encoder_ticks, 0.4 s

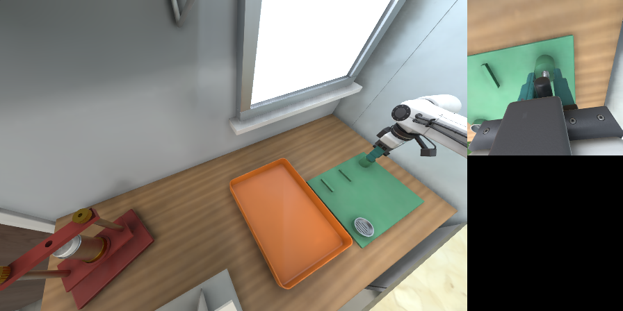R joints 69 76 -98 69 80 -77 -18, 819 -409 73, 0 0 -100, 35 -94 0, 28. Torso joints 519. Base. Head -6 54. Camera 515 188 580, 58 -6 -81, -10 -99 0
2828,2915,928,2830,2957,1168,1844,28,519,0,0,2048,1982,2667

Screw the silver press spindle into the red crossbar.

2828,2916,930,2831,2957,1166,1844,0,519,0,0,2048,1982,2667
